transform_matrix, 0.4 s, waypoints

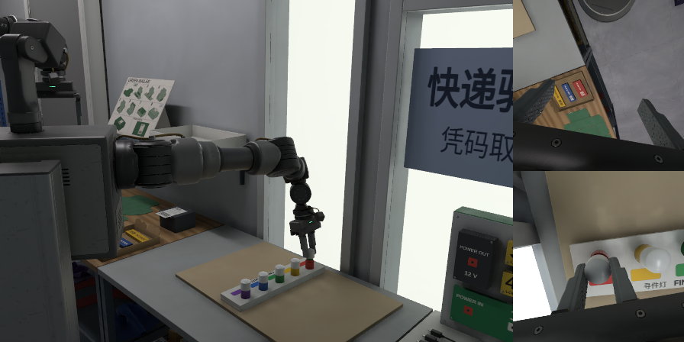R 363 -750 90, -18 -13 -97, -58 81 0, 29. L 457 28 540, 0 0 -100, 0 100 0, 110. Base. Camera -973 -303 737, 95 -19 -25, -19 -98 0
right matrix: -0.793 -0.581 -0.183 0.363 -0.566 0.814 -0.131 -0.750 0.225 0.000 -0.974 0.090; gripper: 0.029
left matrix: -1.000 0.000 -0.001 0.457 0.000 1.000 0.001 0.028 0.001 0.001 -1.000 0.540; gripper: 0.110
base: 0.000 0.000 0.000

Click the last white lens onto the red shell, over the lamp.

right matrix: -0.794 -0.580 -0.181 0.363 -0.565 0.815 -0.131 -0.750 0.224 -0.001 -0.975 0.080; gripper: 0.019
left matrix: -1.000 0.000 -0.001 0.456 0.000 1.000 0.000 0.028 0.001 0.000 -1.000 0.540
